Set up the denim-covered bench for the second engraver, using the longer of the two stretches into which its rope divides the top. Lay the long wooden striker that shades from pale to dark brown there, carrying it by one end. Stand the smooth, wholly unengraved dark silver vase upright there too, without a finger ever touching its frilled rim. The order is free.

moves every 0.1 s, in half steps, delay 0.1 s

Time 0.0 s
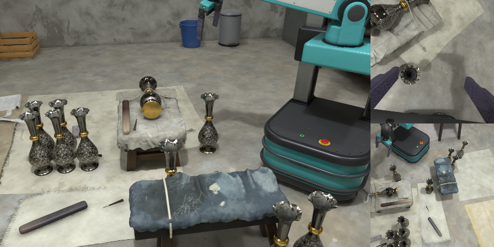C529 R526592635492592538557473577128e556533604

hold
R493502505504500503500
R482506513509502507500
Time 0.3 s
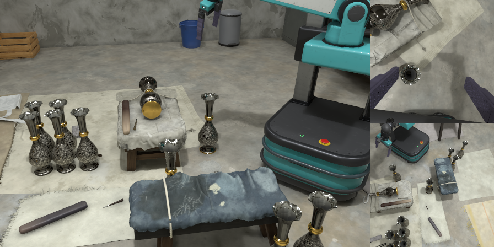C529 R526592636492592539557472577128e556533604

R466510525514502512500
R452510535522502518500
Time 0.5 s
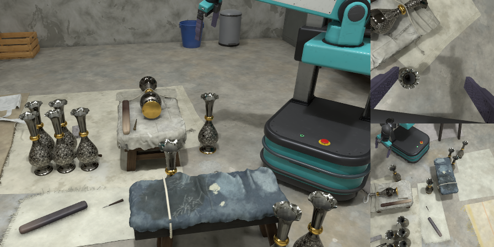C529 R523593638488589544559471575128e555535603

R442510537527500522500
R434508536528496527500
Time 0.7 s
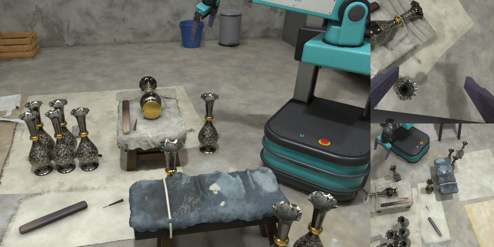C529 R518594641484585549561469573128e554537603

R428504531528494529500
R426502523528490529500
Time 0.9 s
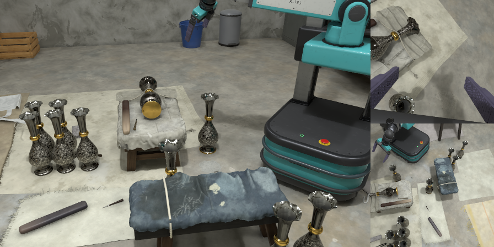C529 R509595646473576559564468570128e553544600

R425500513528486529500
R426498505526484528500
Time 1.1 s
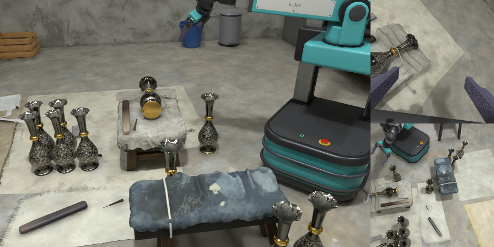C529 R502595647463567565564467570128e552550598

R424498492522480530500
R424500480520476527500
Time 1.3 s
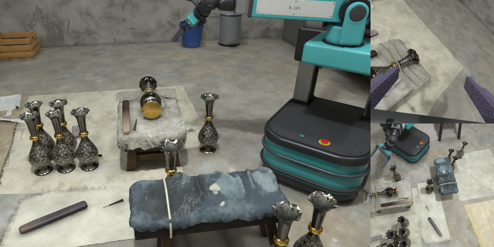C529 R494595647453557567562468571128e552555597

R426502466518472525500
R428506454517470523500
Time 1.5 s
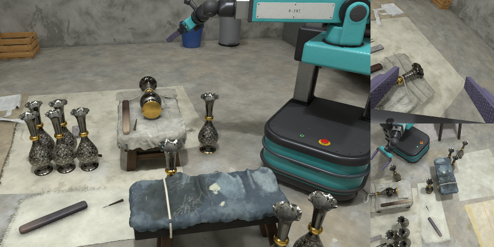C529 R486595644442548566558468575128e551560595

R434510443515468523500
R438514432511466520496
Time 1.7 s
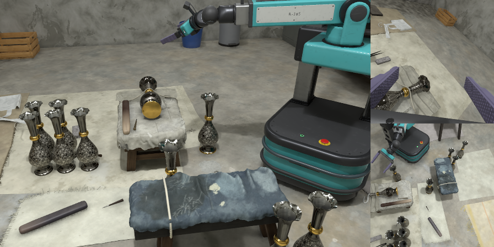C529 R481596640434542563554468578128e551563594

R444520420507464517500
R449528413506462513491
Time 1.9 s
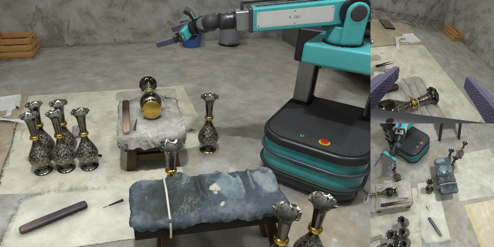C529 R473598630422533553544469584125e552571591

R458534406504460511500
R465540399503460509496
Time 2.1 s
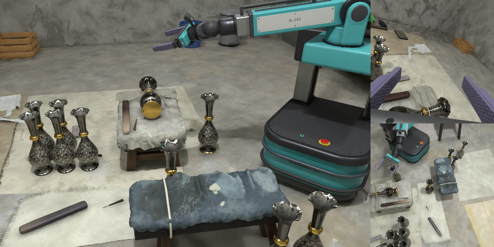C529 R468601620414529542533469589119e553577589

R476546395501460504500
R484554392500458502495
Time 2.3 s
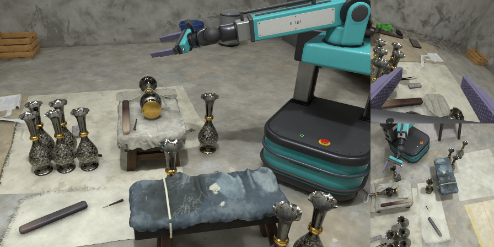C529 R466606609409527530521468593115e554582587

R495558392498458498500
R503562391497460495496
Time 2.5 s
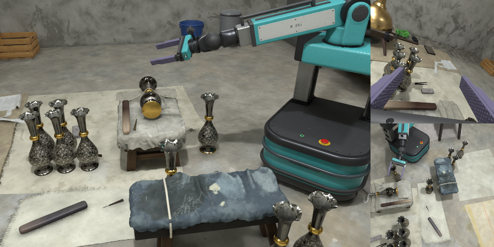C529 R465612598405528516507469595110e555586586

R509558402495466495500
R512552421495472495500
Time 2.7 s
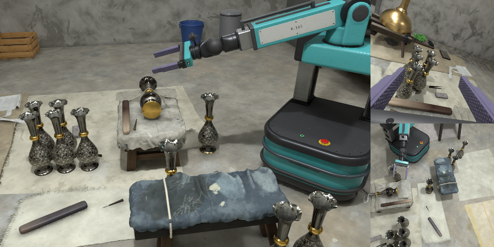C529 R465616590404529506497470595106e556588585

R516548436497476493500
R520550436497476491496
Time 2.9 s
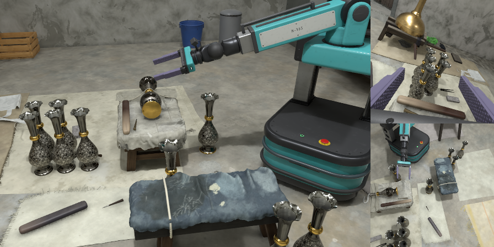C529 R467622581405531495486471595106e557593584

R530560424496472489500
R538570411494468485495
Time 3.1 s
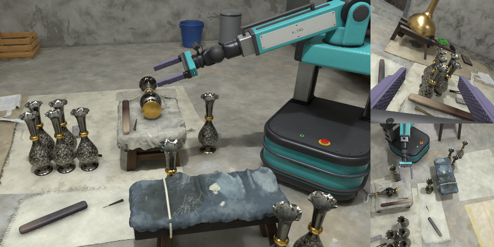C529 R470628573407534486476473593102e558596583

R546576410495468483500
R552578413495468483496
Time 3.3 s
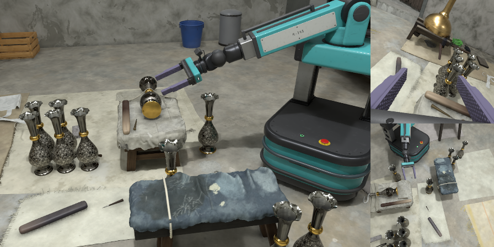C529 R473634566410538477467476591097e559598582

R557580418495468481500
R558580424495470479497
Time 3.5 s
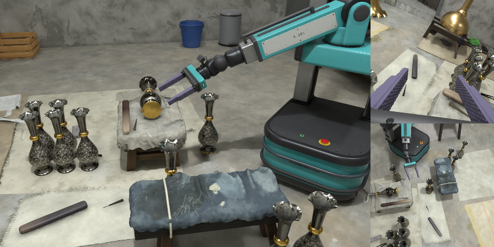C529 R480644555417544464453481586093e561603580

R560584428495472479500
R559588432497474479500
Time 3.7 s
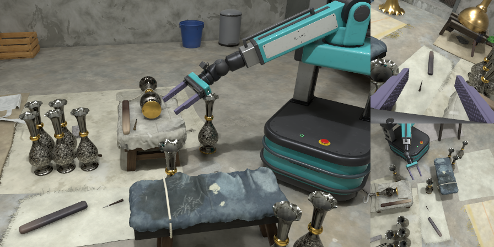C529 R487653547425549456443486581090e562608579

R557590436497476479500
R552592439497478481500
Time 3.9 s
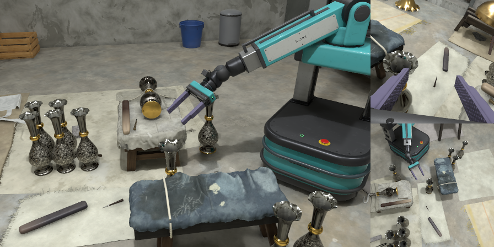C529 R493662541432553449436491576090e562613577

R543594446497480483500
R530592452498484486500
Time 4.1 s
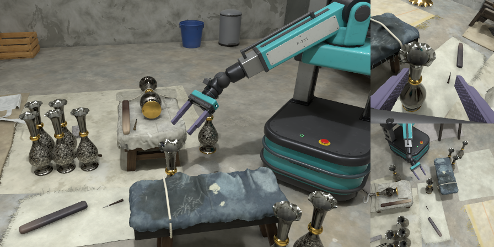C529 R496670536438556445431495573090e562616576

R515572466500490490500
R506536485
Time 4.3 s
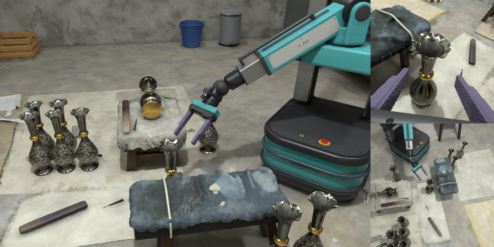C529 R499679531443558442428499569090e560623574

R503508496
hold
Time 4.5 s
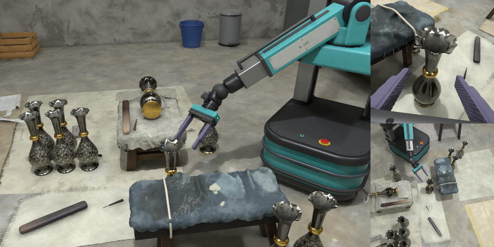C529 R500682530444559441427499568090e559627573

hold
hold
R500506500e500506500
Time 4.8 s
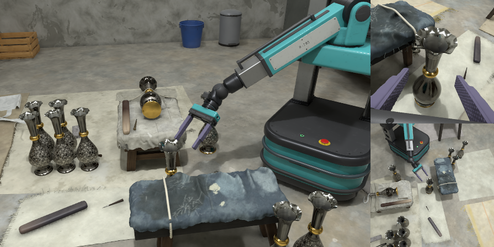C529 R500682530444559441427499568090e559627573

R500520500e500522500
R498538500e498538500
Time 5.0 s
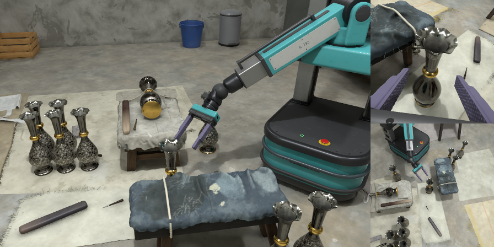C529 R500683530444559441427499568090e559629573

R498550500e498550500
R500500500e500502500
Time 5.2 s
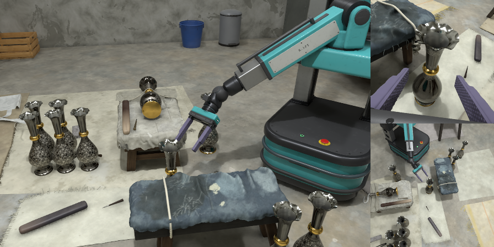C529 R499687530444559441427499568090e559634573

Re502478500
hold
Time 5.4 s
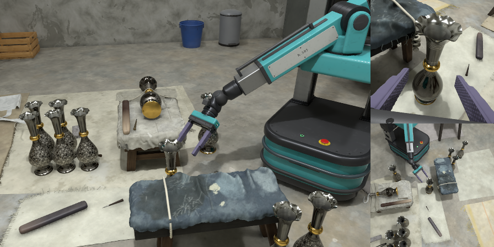C529 R499686530444558441427499568090e559631573

hold
hold
